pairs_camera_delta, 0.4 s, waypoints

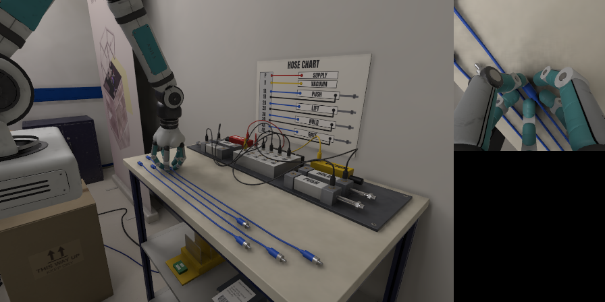R -207 49 859, -11 88 45, 62 42 -67, 27, tips 0 -21 146, 21 -7 147, 13 18 147, -13 17 146, -21 -7 146. Base. Camera 324, -1 -95 -30

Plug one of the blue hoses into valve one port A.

position x=-4 y=+0 z=+4 rotation rx=-0.5 ry=-0.1 rz=+0.3 grip=-6 thumb thumb_x=+0 thumb_y=-1 thumb_z=+1 index index_x=-5 index_y=+2 index_z=+0 middle middle_x=-3 middle_y=-5 middle_z=+0 ring ring_x=+3 ring_y=-3 ring_z=+0 little little_x=+4 little_y=+1 little_z=+0 | base forward=+0 left=+0 turn_left=+0.0
